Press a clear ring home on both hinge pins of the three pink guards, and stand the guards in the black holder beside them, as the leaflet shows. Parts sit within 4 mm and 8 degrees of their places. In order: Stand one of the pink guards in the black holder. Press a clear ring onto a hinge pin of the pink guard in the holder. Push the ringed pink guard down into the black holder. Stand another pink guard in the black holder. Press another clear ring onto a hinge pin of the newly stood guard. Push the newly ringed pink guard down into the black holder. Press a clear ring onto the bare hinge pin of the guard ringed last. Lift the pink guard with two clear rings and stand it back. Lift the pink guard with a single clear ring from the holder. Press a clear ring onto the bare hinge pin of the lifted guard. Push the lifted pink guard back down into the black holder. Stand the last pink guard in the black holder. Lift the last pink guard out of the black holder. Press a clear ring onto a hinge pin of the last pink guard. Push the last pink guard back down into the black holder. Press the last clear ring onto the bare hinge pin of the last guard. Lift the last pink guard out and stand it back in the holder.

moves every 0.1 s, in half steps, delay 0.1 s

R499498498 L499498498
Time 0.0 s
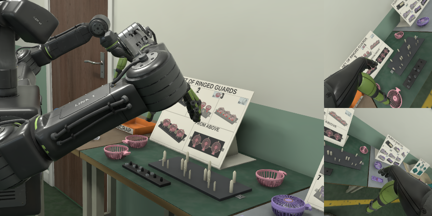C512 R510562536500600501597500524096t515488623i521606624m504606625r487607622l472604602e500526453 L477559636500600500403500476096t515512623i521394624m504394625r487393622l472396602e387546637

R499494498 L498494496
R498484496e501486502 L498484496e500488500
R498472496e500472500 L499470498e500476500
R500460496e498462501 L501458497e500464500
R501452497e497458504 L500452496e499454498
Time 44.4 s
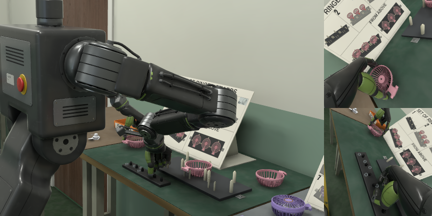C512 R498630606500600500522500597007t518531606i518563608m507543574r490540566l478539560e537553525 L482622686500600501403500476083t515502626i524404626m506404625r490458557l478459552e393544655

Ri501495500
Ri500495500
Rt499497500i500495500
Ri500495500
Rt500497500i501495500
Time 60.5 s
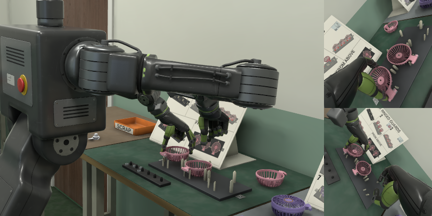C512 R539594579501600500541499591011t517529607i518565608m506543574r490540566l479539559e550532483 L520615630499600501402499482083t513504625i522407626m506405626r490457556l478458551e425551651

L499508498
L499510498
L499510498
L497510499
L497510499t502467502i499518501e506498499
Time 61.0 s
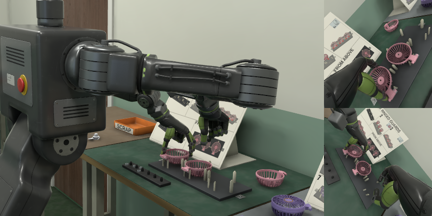C512 R539594579501600500541499591011t517529607i518565608m506543574r490540566l479539559e550532483 L520617630500600499402499480083t513504625i522407626m506405626r490457556l478458551e425553651

L497508499
L499508498
L497512499
L497496499t504467502i498517500m500516498
hold
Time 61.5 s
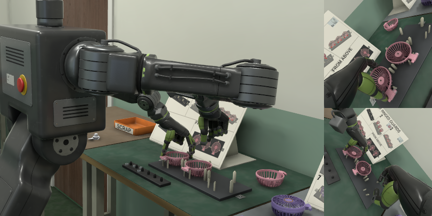C512 R539594579501600501541499591011t517529607i518565608m506543574r490540566l479539559e550532483 L520619630500600499402499480084t512505625i523408626m506406626r490457556l478458551e425553651

hold
hold
hold
hold
Lt502480503i499510501m500509500
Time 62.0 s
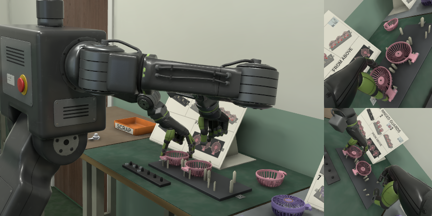C512 R539594579501600500541499591011t517529607i518565608m506543574r490540566l479539559e550532483 L520619630499600499402499480083t514505625i523407626m505406626r490457556l478458551e425552651

Lt500497501i500502500m500502500
Lt500502500i500498500m500498500
L499498498500504500500t500503499i500496500m500496500
L502498499500510500500t501503499i500494500m500490500r500501501l500501501
L503496501502516499500t502505499i500493500m501489500r500501502
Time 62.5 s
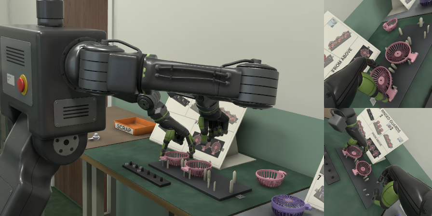C512 R539594579501600500541499591011t517529607i518565608m506543574r490540566l479539559e550532483 L520619630499600499402499482090t513507624i523404626m505402626r490457556l478458551e425552651

L503496501502518499500i501492498m501493499r500501505l501502505
L500494500500516500500r500501504l501501504
L497488499500510500500r500501507l501502504
L497482499500504500500l501502503
L499472498r500501505
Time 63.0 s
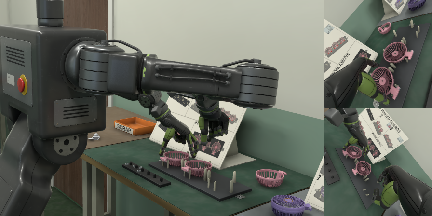C512 R539594579501600500541499591011t517529607i518565608m506543574r490540566l479539559e550532483 L521617630499600500400499495096t515512623i523398626m506394626r490459562l479461556e425550652

L499460498r500500502l500500502
L497450499
L499448498
L499456498l500499501
L498468501
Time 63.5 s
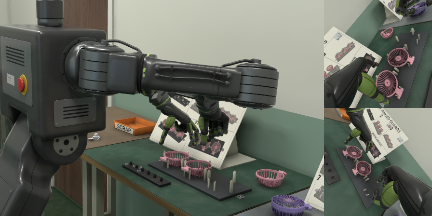C512 R539594579501600500541499591011t517529607i518565608m506543574r490540566l479539559e550532483 L521606630499600500400499495096t515512623i523398626m506394626r490459566l479462558e424546653

L498482501
L499492498
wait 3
Li499496499m500507500
Li496496499m499530495
Li493497498m499554475
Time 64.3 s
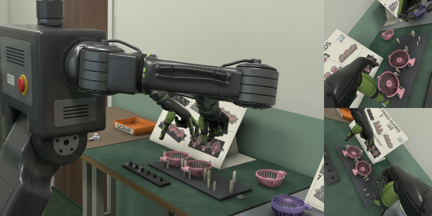C512 R539594579501600500541499591011t517529607i518565608m506543574r490540566l479539559e550532483 L521603630499600500400499495096t515512623i523398625m506395626r490459566l479461559e424544654

Li493499499m500552458
Lm500532456
Lm501510476
Lm501503492
Lm500500495
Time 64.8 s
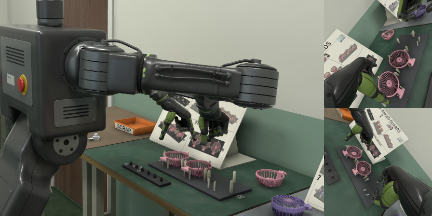C512 R539594579501600500541499591011t517529607i518565608m506543574r490540566l479539559e550532483 L521603630499600500400499495071t515512623i515396624m506456579r490459566l479461559e424544654

Lm500500496
hold
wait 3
Rt500498503i499504505m500500503
Rt500488512i499514514m499503519
Rt502473517i501529517m498524542
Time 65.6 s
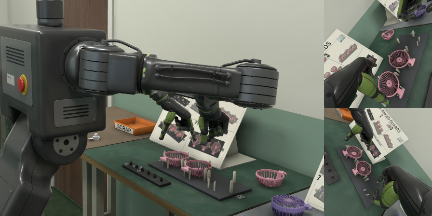C512 R539594579501600500541499591011t518528607i517566609m506543575r490540566l479539559e550532483 L521603630499600500400499495071t515512623i515396624m506456575r490459566l479461559e424544654

Rt499468514i505534511m499547547
Rt500473505i504522503m500559531
Rt497485499i506511498m502535510
Rt498492498m502521500
hold
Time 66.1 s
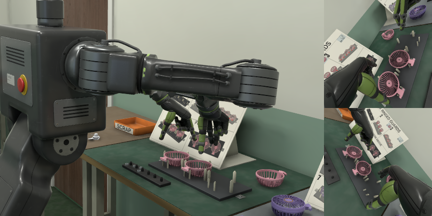C512 R539594579501600500541499591092t517492624i521601626m505598626r490540566l479539559e550532483 L521603630499600500400499495071t515512623i515396624m506456575r490459566l479461559e424544654

hold
hold
hold
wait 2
L481500499500518500500t500488501i500508501e485490506
L464504497500536500500t500484500i500512501e469486510
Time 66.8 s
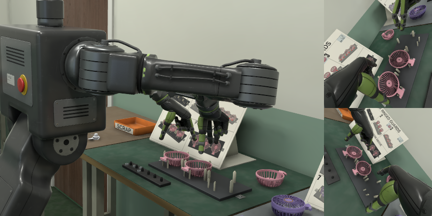C512 R539594579501600500541499591096t515488623i524601626m506606626r490540566l479539559e550532483 L520603630499600500400499497071t515512623i515396624m506456575r490459566l479461559e424544654

L451506497499548498500t500486499i500512501
L444506496499556498500t500490494i500506499
L437508498500562500500t501489486i500507490
L436510496500564500500t501489485i500509486
L436510496500566500500t501489488i501510483
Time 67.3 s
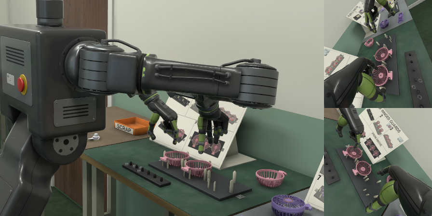C512 R539594579501600500541499591096t515488623i524601626m506606626r490540566l479539559e550532483 L506606630499600501411499545038t516489615i515415622m506456575r490459566l479461559e414542656

L436508496498566501500t501488494i501509489
L435508494498566501500t500492498i501510495
L434510495500566500500t500495499i501510499
L434510495500566500500t501494500i501505500
L436510496501566502500i501505500e502504499
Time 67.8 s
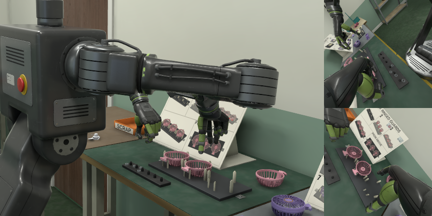C512 R539594579501600500541499591096t515488623i524601626m506606626r490540566l479539559e550532483 L489609629501600500453500588018t516476606i517430608m506456575r490459566l479461559e407545656

L444512496499562503500t500503500i500502499e509500500
L452516496499556503500t500498498i501509497m500500497r500500498l500500499
L469524497501544502500t500499500i500502500m500500499r500500501l500500501
L485530497500532500500l500500501
L495520498500518500500t500498499i500502500r500500501l501500500
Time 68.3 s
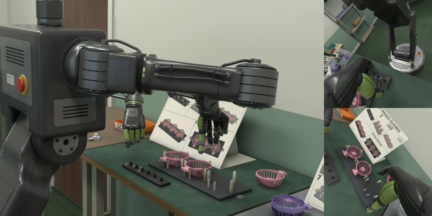C512 R539594579501600500541499591096t515488623i524601626m506606626r490540566l479539559e550532483 L477614628501600500501500600011t517472606i518436607m506456573r490459565l478461559e409546655

Lt500499500i500499501m500500501l501500500
hold
Lt500501501
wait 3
L501498497
hold
hold
